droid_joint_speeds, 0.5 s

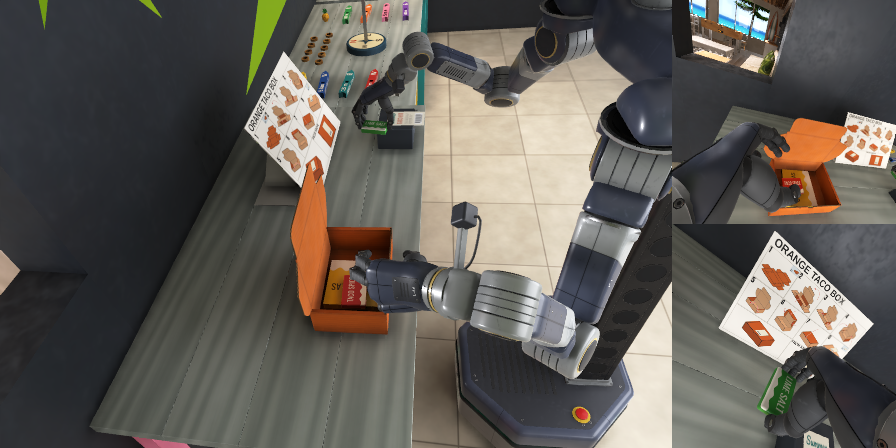R joints 64 45 -63 107 29 -87 26, 503 -308 159, 1 0 -100, 98 -18 1, 65, tips 15 8 125, 21 88 126, 4 88 125, -13 86 122, -28 84 109. L joints 59 40 -12 104 76 -104 29, 442 311 320, 13 -81 -57, -99 -17 1, 48, tips 14 -15 124, 24 -78 125, 6 -79 125, -10 -41 67, -21 -39 60. Torso joints 581. Base. Camera 404 780 874, 16 -69 -70, -99 -11 -12

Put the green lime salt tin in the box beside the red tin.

[-0.66, 0.08, -0.09, 0.20, -0.17, -0.31, 0.53, 0.48, 0.000, 0.000, 0.000, 0.000, 0.000, 0.000, 0.000, 0.000, 0.000, 0.000, 0.000, 0.000, 0.000, 0.000, 0.000, 0.00, 0.00, 0.00, 0.00, 0.00, 0.00, 0.00, 0.50, 0.000, 0.000, 0.000, 0.000, 0.000, 0.000, 0.000, 0.000, 0.000, 0.000, 0.000, 0.000, 0.000, 0.000, 0.000, 0.000, 0.000, 0.000, 0.000]
